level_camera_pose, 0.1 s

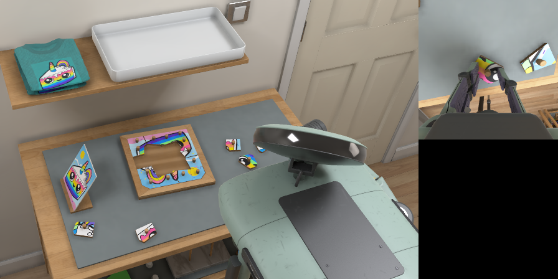R 432 1426 1228, 0 100 0, 99 0 17, 39. Base. Camera 1463, 7 71 70, 100 -9 0
R608856557500600500599500517039 B500500500

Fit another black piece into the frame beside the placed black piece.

R608857557500600500599500517007
